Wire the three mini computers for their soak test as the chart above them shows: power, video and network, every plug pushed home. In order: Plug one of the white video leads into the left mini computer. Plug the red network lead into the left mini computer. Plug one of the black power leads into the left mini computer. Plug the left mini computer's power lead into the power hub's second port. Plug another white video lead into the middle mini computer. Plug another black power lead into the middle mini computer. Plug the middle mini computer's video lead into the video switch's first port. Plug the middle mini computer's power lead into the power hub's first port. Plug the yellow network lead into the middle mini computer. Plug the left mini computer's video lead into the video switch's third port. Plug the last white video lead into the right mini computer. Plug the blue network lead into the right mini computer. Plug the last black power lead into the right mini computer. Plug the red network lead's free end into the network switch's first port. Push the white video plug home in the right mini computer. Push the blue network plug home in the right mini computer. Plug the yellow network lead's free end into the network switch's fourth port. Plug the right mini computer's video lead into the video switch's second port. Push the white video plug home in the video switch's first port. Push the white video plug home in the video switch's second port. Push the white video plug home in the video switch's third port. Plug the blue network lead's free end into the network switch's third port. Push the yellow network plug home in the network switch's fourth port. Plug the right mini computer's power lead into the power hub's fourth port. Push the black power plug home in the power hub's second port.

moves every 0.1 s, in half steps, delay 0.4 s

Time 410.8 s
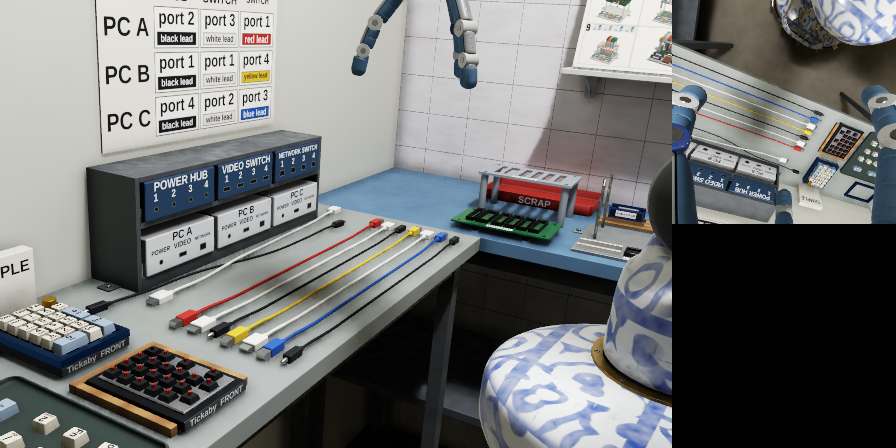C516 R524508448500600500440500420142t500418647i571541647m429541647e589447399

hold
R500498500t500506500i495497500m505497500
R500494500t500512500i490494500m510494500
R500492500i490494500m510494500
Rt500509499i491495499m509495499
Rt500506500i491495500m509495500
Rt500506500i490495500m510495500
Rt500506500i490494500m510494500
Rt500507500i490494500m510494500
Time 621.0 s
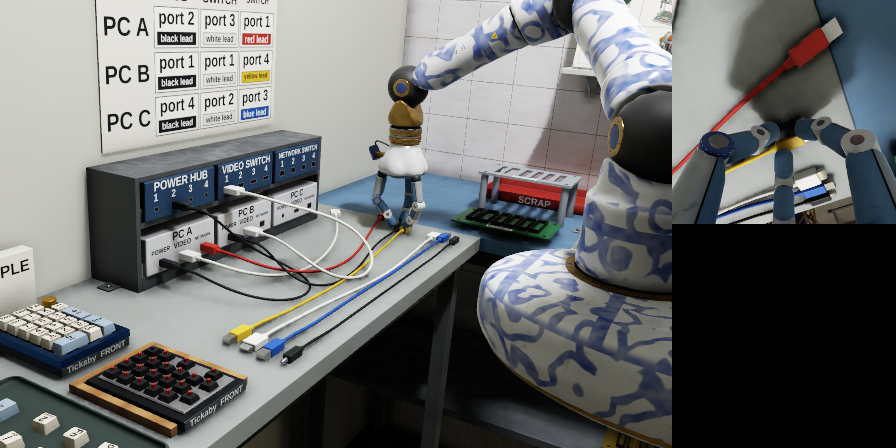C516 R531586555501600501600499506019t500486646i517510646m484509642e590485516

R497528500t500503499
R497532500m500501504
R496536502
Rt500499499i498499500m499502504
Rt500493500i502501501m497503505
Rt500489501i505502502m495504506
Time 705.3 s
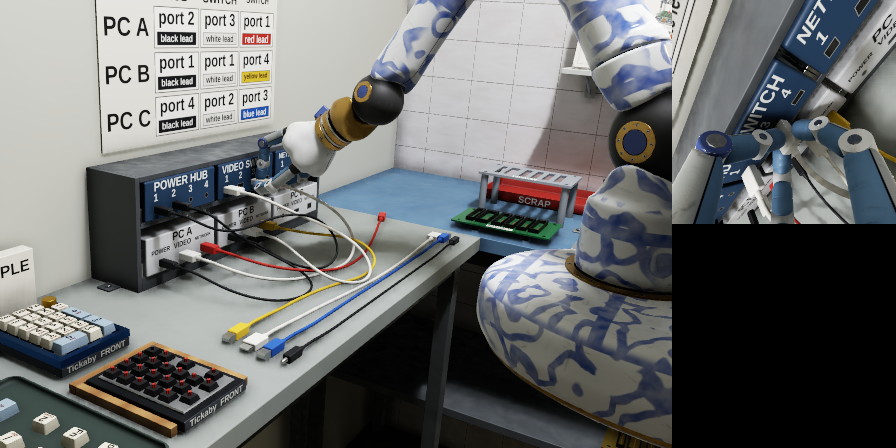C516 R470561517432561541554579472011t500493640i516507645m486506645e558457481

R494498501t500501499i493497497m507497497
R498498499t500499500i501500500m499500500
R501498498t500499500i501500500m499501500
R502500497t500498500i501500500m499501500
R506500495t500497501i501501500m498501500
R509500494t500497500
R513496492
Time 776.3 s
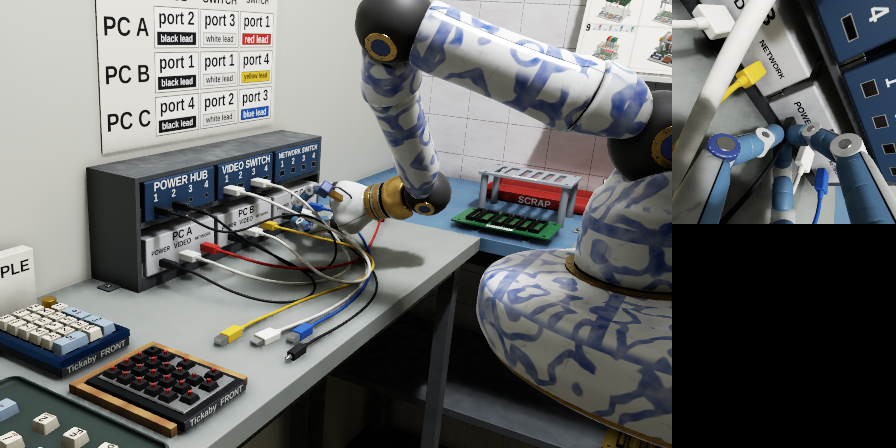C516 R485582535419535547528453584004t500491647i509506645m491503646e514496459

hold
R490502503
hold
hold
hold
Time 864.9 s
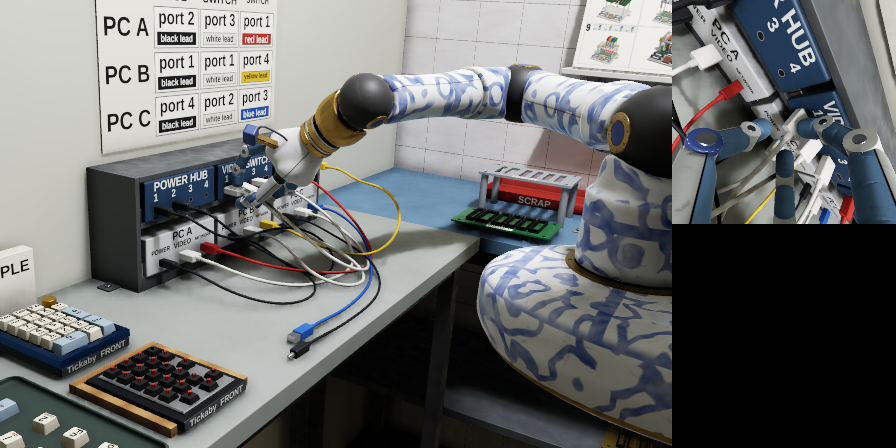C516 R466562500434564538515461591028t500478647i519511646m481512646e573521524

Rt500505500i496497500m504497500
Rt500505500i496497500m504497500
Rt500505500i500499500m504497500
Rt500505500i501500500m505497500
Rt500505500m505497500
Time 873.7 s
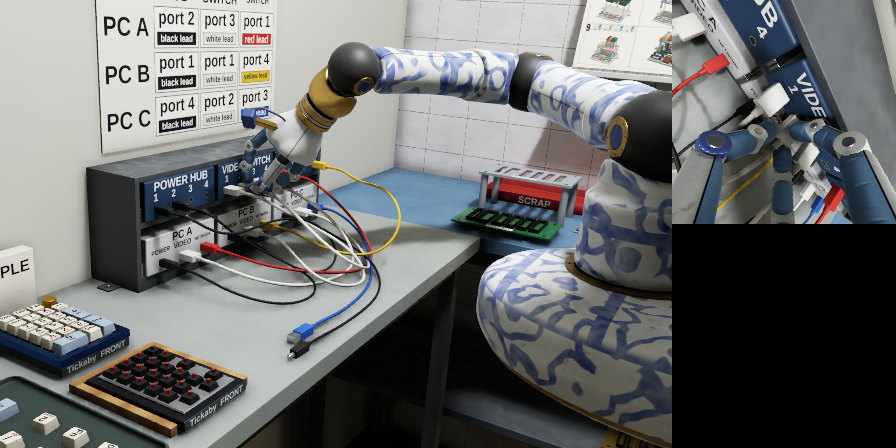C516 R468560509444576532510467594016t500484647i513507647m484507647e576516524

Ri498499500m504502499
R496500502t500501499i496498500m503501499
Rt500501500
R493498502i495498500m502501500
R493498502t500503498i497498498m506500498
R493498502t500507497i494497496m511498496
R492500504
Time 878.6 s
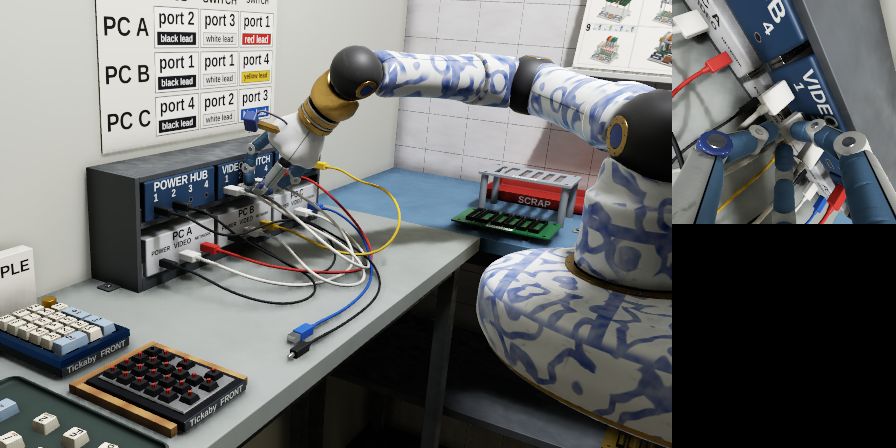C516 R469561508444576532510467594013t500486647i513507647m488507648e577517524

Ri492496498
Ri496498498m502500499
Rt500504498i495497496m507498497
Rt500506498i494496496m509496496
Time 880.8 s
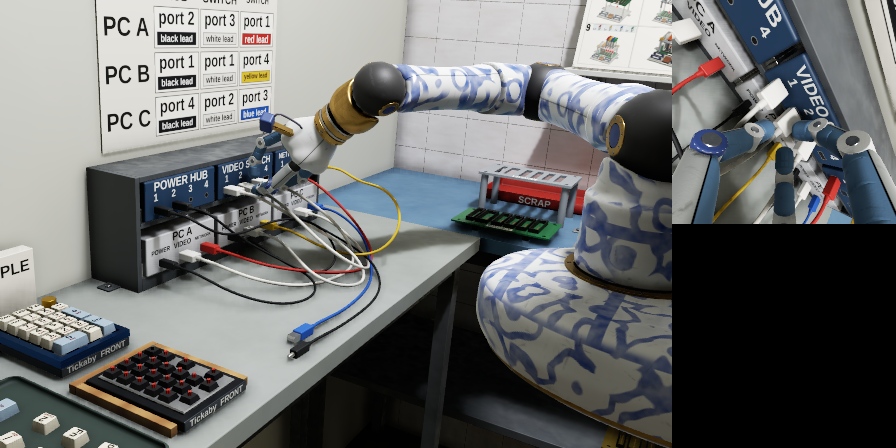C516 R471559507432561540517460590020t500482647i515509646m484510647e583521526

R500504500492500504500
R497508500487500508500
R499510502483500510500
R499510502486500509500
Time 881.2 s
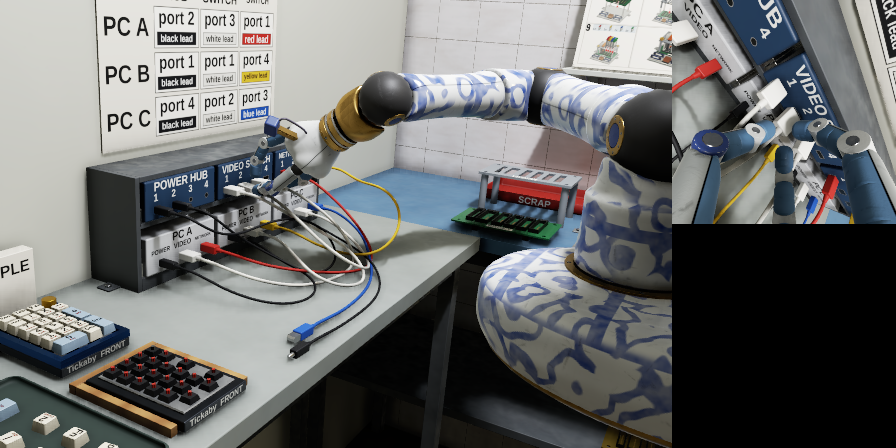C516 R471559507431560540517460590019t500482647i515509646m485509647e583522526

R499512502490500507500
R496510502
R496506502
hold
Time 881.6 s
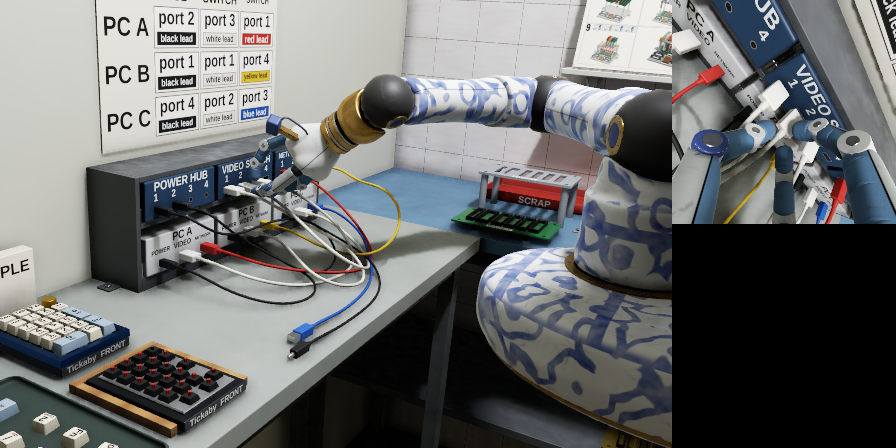C516 R471561507428560535519469593019t500482647i515509646m485509647e587527526

R499500502
Rt500503500i498499501m503498500
Rt500505500i496498501m505497500
Rt500505500i496498500
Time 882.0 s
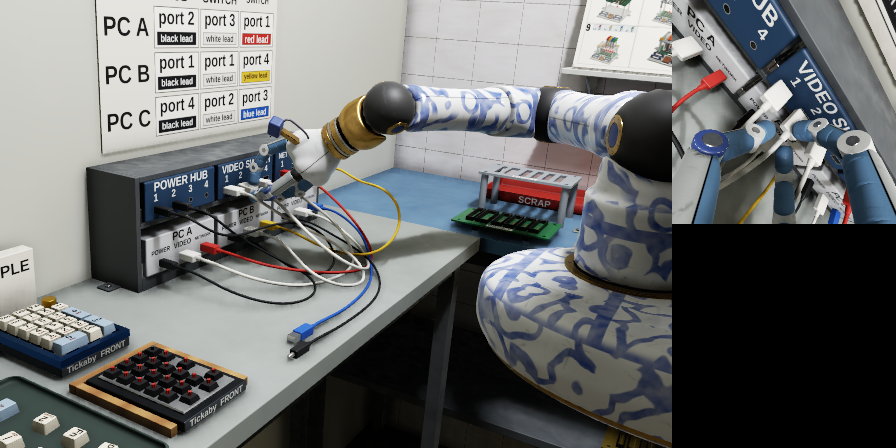C516 R470562508427559533520472594019t500482647i515509646m485509647e588529526

Rt500505500i500500499m505497500
Rt500505500m505497500
Rm505497499
Rt500501499i499500500m502499499
Rt500505497i494497498m506496496
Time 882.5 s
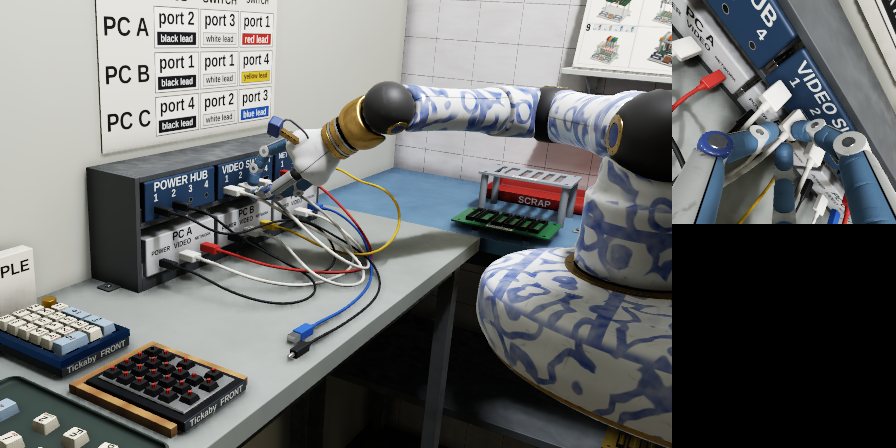C516 R470562508426559533520472594012t500487647i513508648m489507647e588529526

Rt500507497i491495497m509494495
R499498502t500506497i493496497m508495496
R498496503t500505498i494497498m506496497
R494496505i494496497m507496496
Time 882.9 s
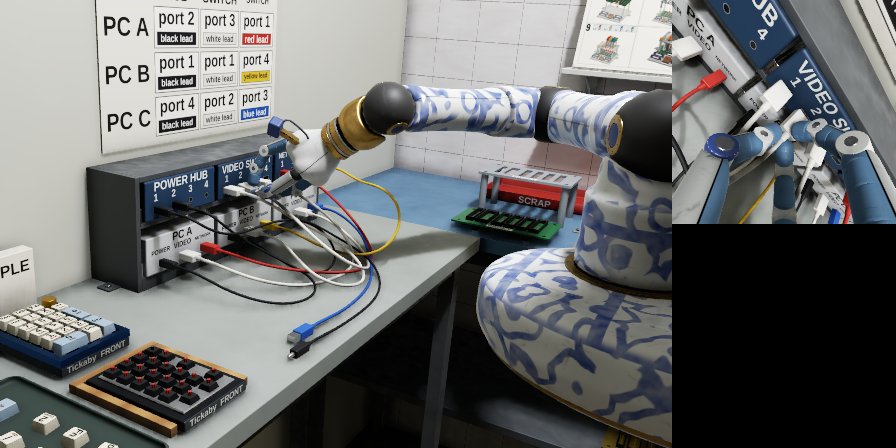C516 R470562508427559533520472594009t500489647i514508646m491506648e588529526

R492498504t500506498i494496497m508495496
R492498504t500507497i494496497m509495495
R494500505
hold
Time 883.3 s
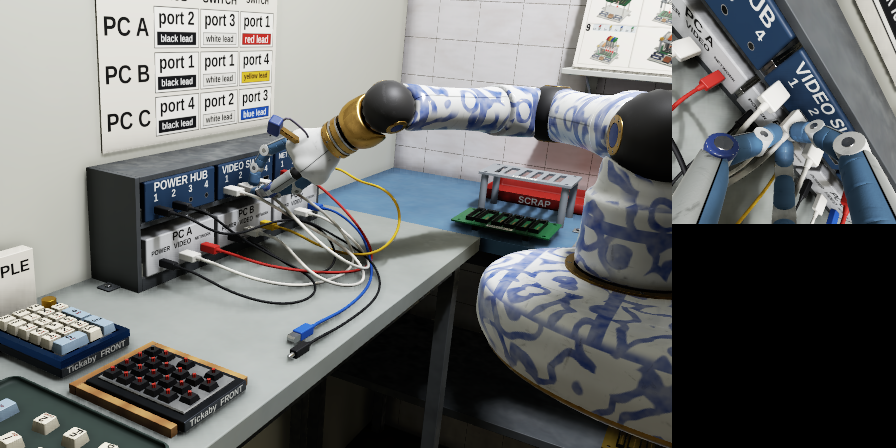C516 R470562508426559533520472594007t500489647i512507646m491505647e588528526

hold
hold
R494500505
R492500507
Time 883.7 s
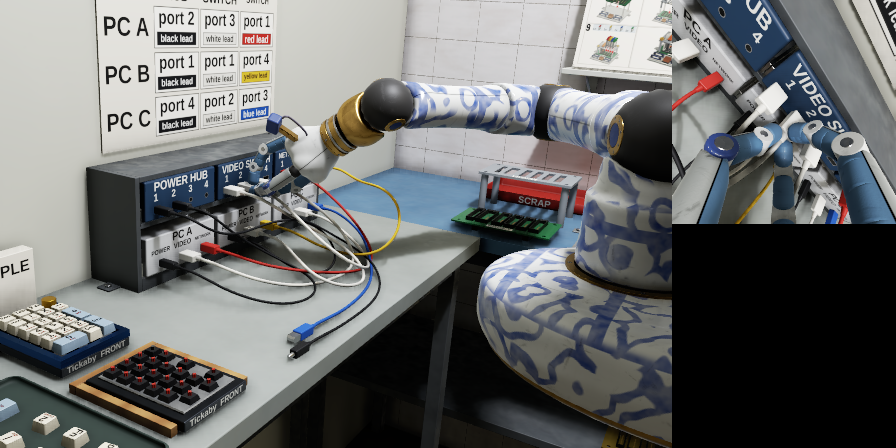C516 R470561508427559533520473594007t500489647i511506646m491505647e587528526

R491500506
R491500506
R490500507
R490502507
hold
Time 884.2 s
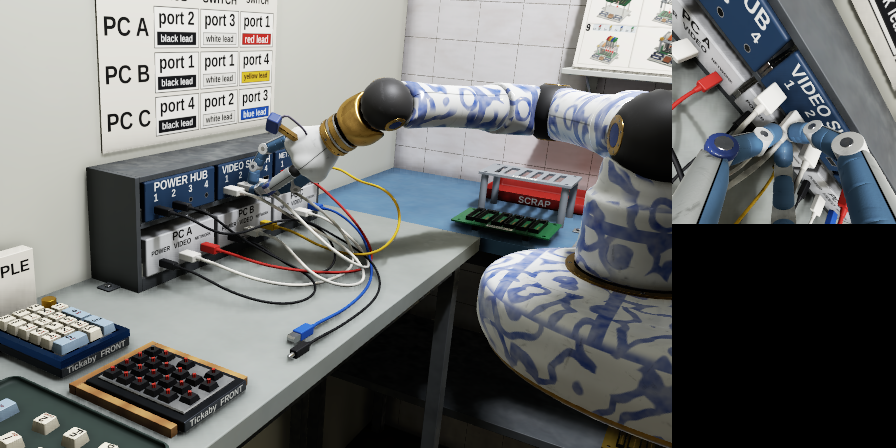C516 R470561508427560533520473594006t500489647i511506646m491505647e587528526

hold
R496502502t500506497i496498498m508497496
R500502500t500501498i499500499m503500498
R502500501t500495499i503502500m496503499
Rt500493500i505503501m494504500
R501496498t500493500m494505500
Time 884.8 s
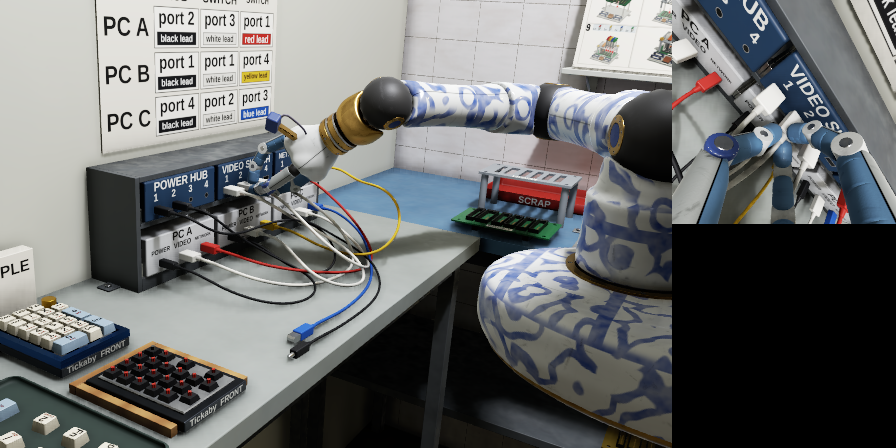C516 R469561509427560533520473594006t500489647i511506646m490504647e587528526

R502490497
R504484498t500499500
R504480498m498502500
R504476498
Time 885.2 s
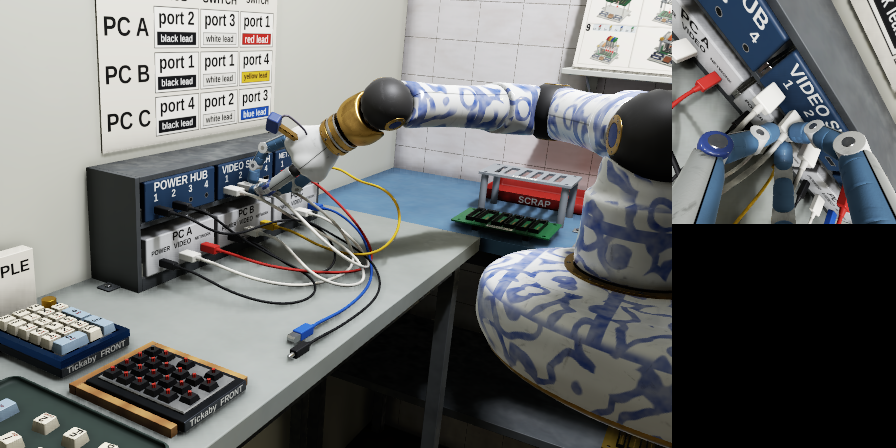C516 R470561509427559533520472594015t500484646i514507646m487507646e588528526

R504474501m500500501
R510480510m501499500
R517484520m501499500
R523492532
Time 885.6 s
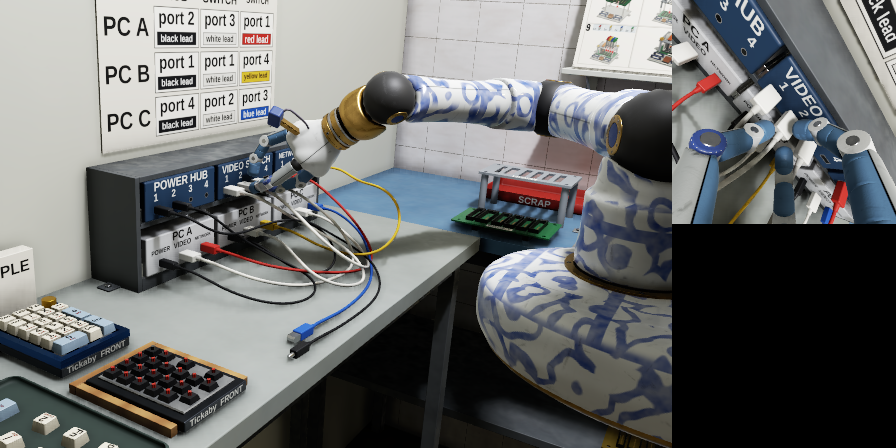C516 R470558508427559533520472594020t500482646i516509647m484509646e588526526

R524498538
R516500525
hold
R500500500
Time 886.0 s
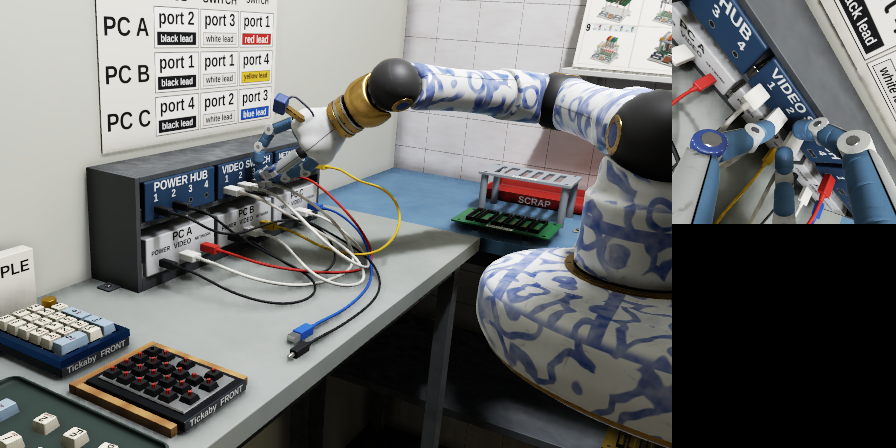C516 R473554511426559533520472594020t500482646i516509647m484509647e593523526

hold
hold
R499506502497500500500
R499514502496500502500
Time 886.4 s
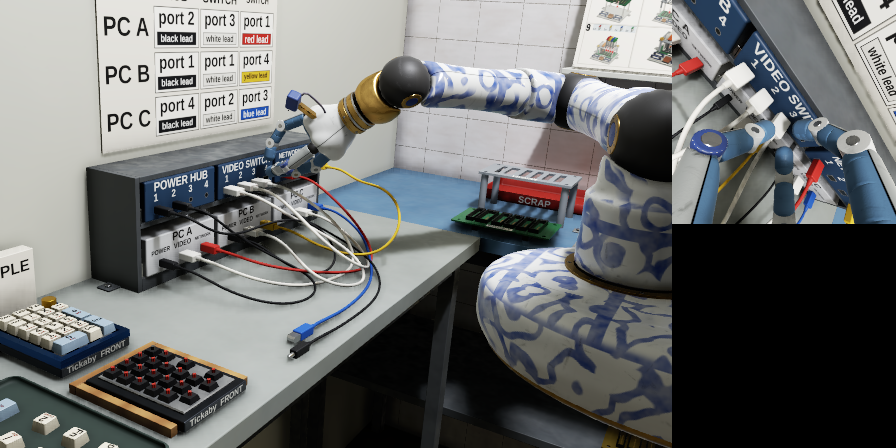C516 R476554515426559533520472594020t500482646i516509647m484509647e597523526

R499518504495500504500
R500518503494500505500e511530498
R500518503495500504500e507532498
R500518503496500502500e504522498
R498520503
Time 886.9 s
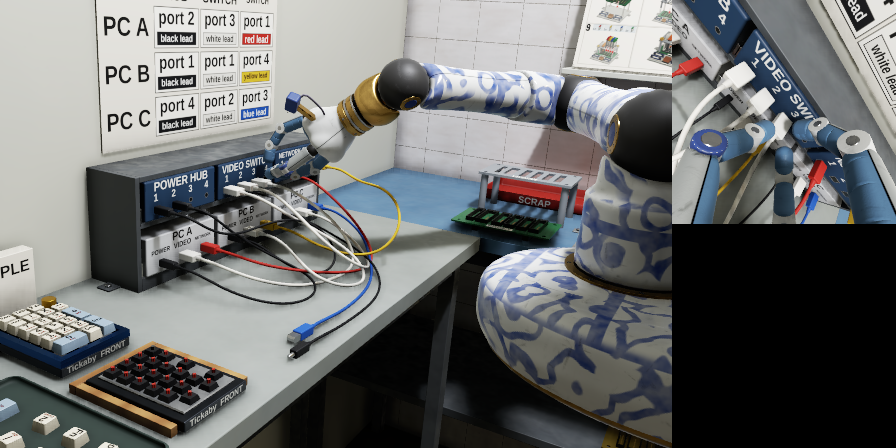C516 R475556515426559532520474595020t500482646i516509647m484509647e597525526

R498518503
R499510502
R499502502
R499500502
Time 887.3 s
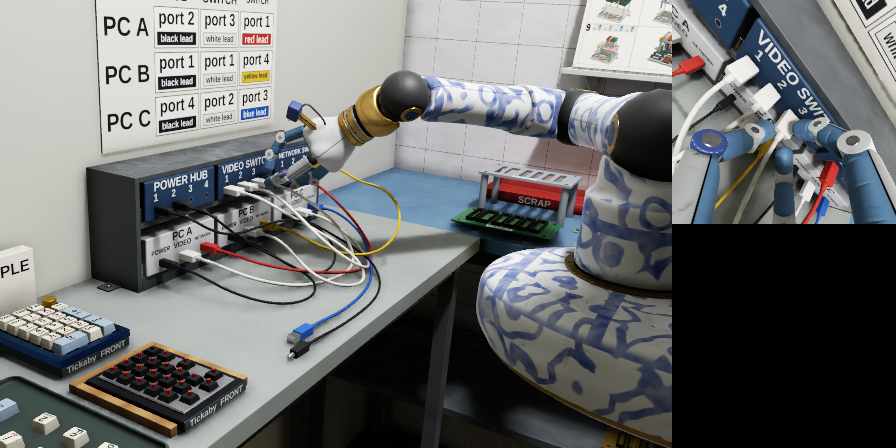C516 R475559516425559530521478595020t500482646i516509647m484509647e599530525

Rt500503500i497499500m502499500
Rt500505500i495498500m504497500
hold
Rt500505500i495497500m504497500
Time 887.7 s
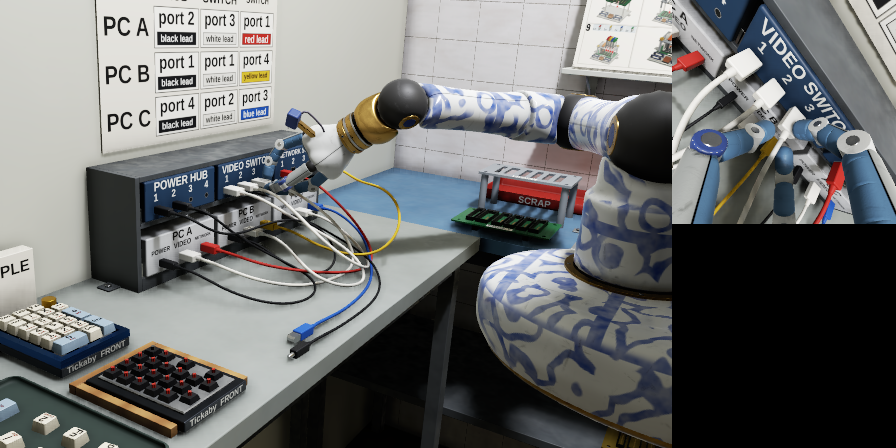C516 R475561517425559530520478595020t500482646i516509647m484509647e599531525

Rt500505500i500500499m505498500
Rt500505500m505498500
Rt500499500m505498500
R499500502m505497500
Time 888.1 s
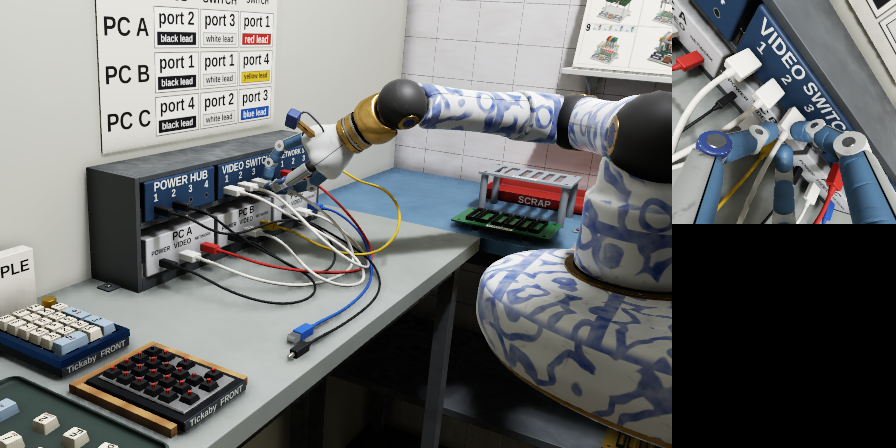C516 R475561517425559530520478595013t500487647i513507647m487507647e599531525

Rt500504498i497498499m504497498
Rt500508497i494496497m506496495
Rt500507498i496497499m503498497
R497500498i495497498m504497497
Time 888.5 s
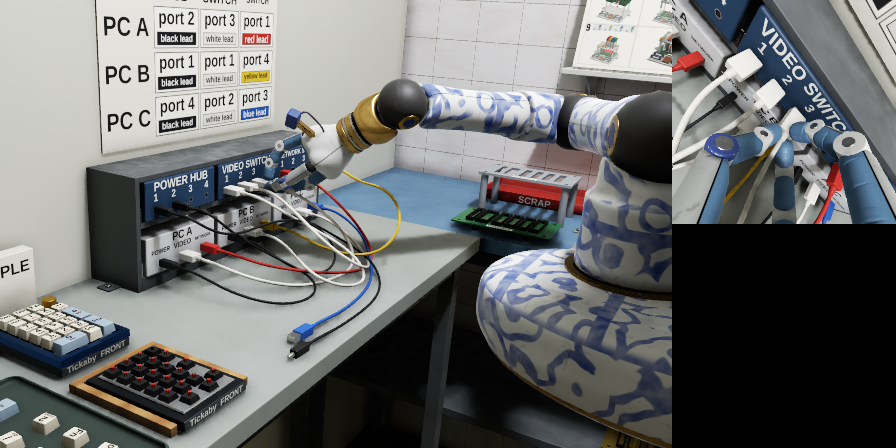C516 R475561517425559530520478595009t500488647i513507646m491506647e599531525

R494502498
R491502498t500505497i495496497m505495496
R490502503t500506497i494496497m506495496
Ri494495497m507495496
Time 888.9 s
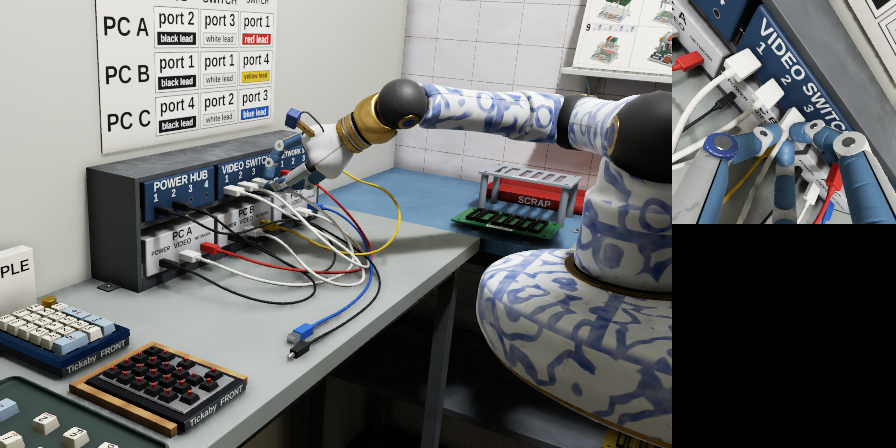C516 R475561517425559530521478595007t500489647i512507646m492506647e598531525

Rt500507497
hold
hold
R490502500
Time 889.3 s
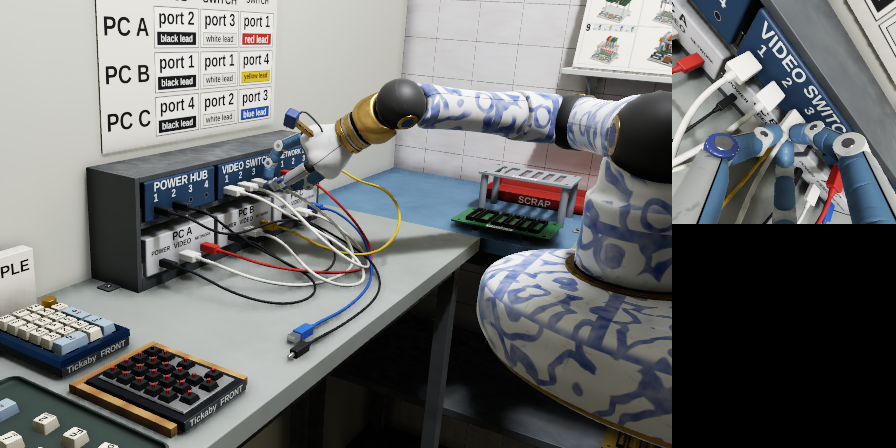C516 R474561516425559530521478595007t500489647i511507645m491506647e598531526

R487502498
R486502499
R487500500
R486500502
hold
R488502503499498502500
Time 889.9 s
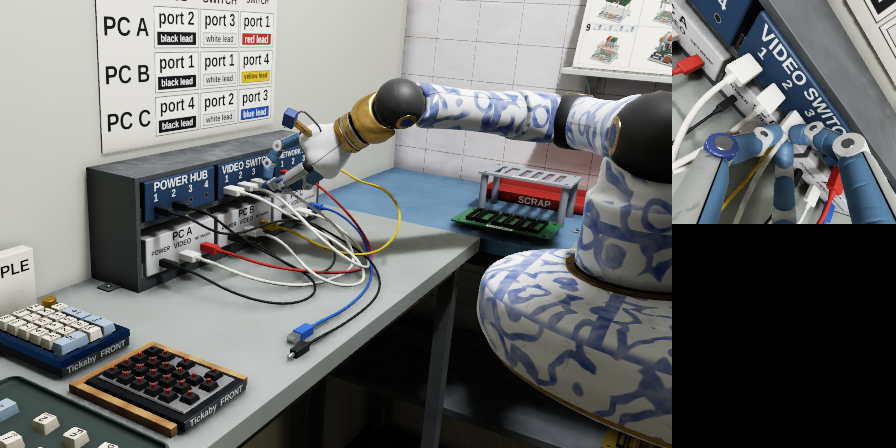C516 R474561516425559530521478595007t500490647i510508645m490506647e597531526

hold
R488504503
hold
hold
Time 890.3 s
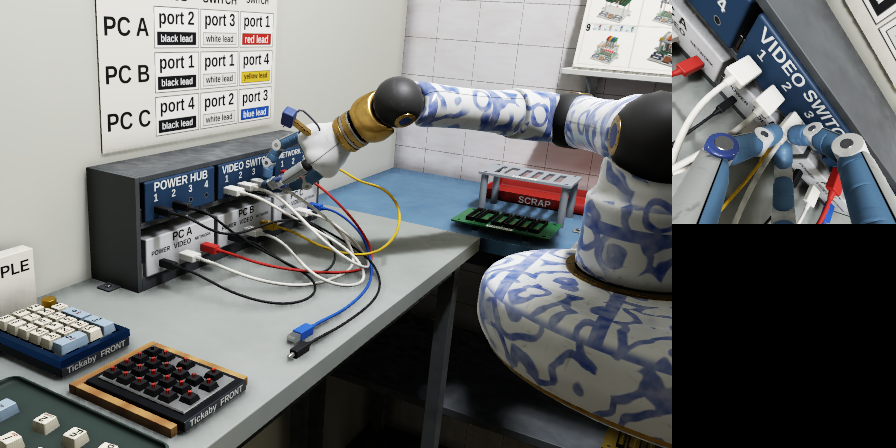C516 R474561516425559530521478595006t500490647i509507645m489505647e596531526

R493502500t500505497i497497498m508496496
R498500496t500500499i501499500m503499498
Rt500494500i504501501m497503500
Rt500492500i506502501m495503500
R500496497m494503500
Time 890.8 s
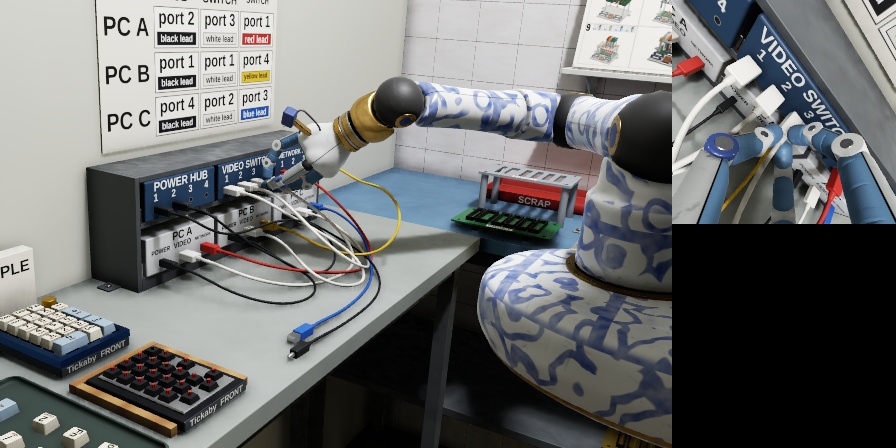C516 R474561516425559529520478595006t500490647i509507645m490505647e597531526

R501490498
R504484498
R504480498m500501500
R504478498m501500500
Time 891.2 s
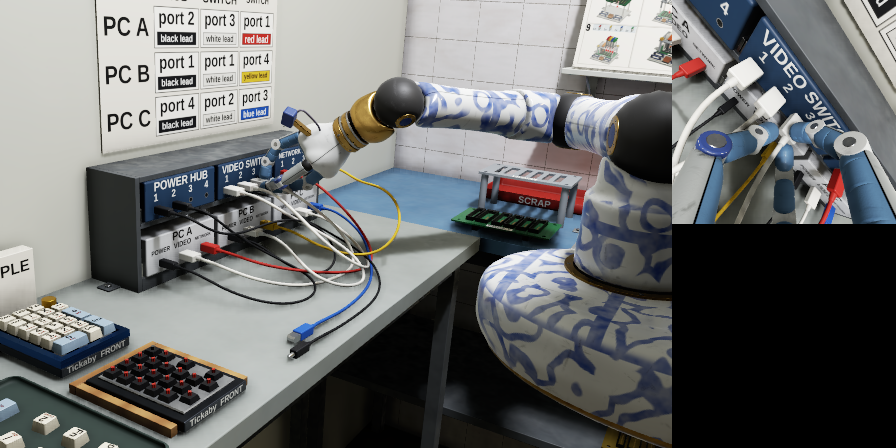C516 R473561515424559529520479596017t500483646i514508646m486508647e597531526

R504474498
R509474494
R514476491
R512484494
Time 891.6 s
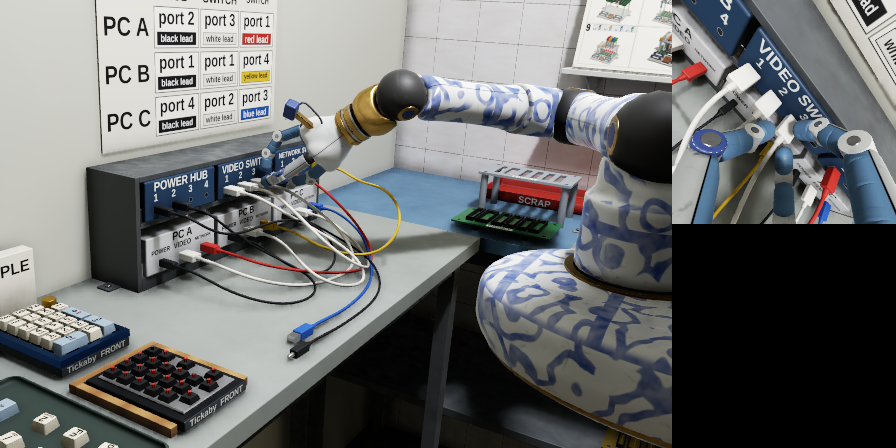C516 R474557515424559529520479596021t500482646i516509646m484510647e597529526

hold
hold
R498500499
R504498495500498500500t500497500i503502500m497501500
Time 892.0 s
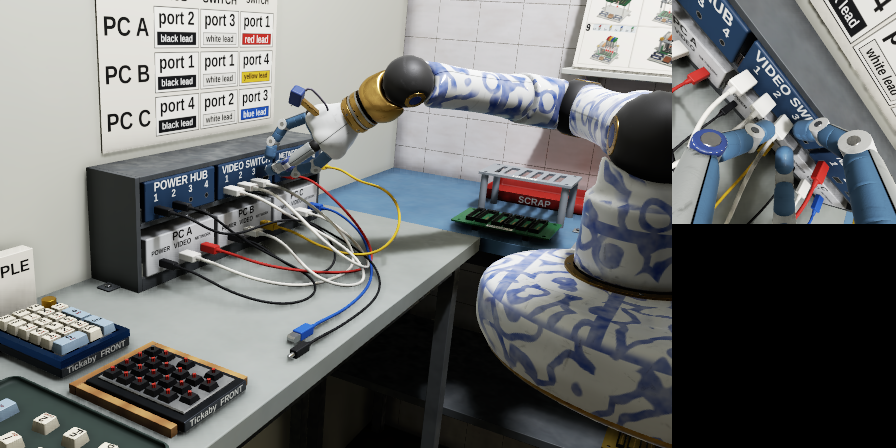C516 R476552514424559529520479596020t500482646i516509646m485509647e598526526

R520492480501488498500t500492500i507504500m493504500
R539486459501476496500
R545484437503460492500
R544488418504446491500e553476490
R538496403506438489500e536482492
